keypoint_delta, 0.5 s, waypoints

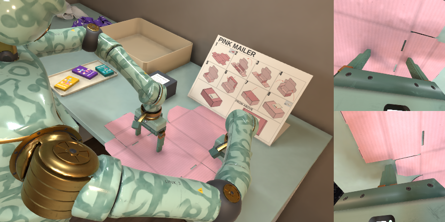R 266 712 595, 0 100 0, -72 0 69, 0. L 5 715 720, 0 100 0, -73 0 69, 100. Base. Camera 733, 6 62 78, 99 -10 0

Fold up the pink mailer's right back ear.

R499509500 L500507499501501501501500501 B500500500
